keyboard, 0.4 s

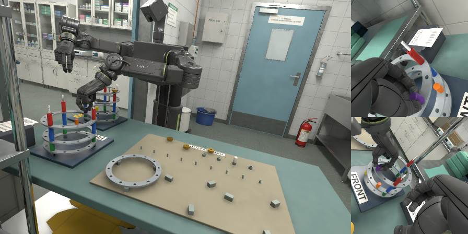R -439 141 859, 0 100 0, 19 0 -98, 30, tips 12 18 105, 20 61 105, 6 60 105, -8 34 55, -18 33 50. L -313 258 725, -5 100 -2, 76 5 65, 6, tips 13 -29 105, 20 -50 105, 5 -46 104, -8 -35 48, -18 -35 44. Base. Camera 400, 4 33 94, 99 -13 0

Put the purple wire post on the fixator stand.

L> z2 thumb -2 9 2 index 2 -8 2 middle 0 -2 0
